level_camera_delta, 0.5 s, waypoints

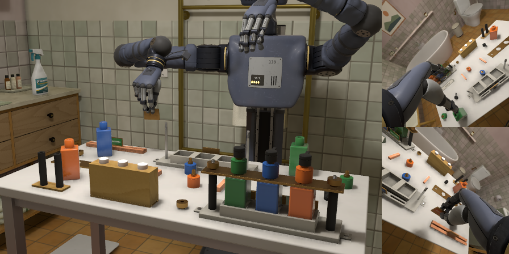R -128 272 1363, 0 100 0, -38 0 -92, 0, tips 15 40 124, 24 53 126, 6 53 125, -10 43 56, -22 41 51. L 170 64 1199, 0 100 0, 54 0 84, 96, tips 15 12 123, 21 -106 124, 4 -106 125, -13 -107 122, -28 -104 102. Base. Camera 1277, 0 24 97, 100 0 0

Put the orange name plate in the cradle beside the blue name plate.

R616497447500500500500t502521492i498488495m499489494r500501500l501499501 L500500500t500500500
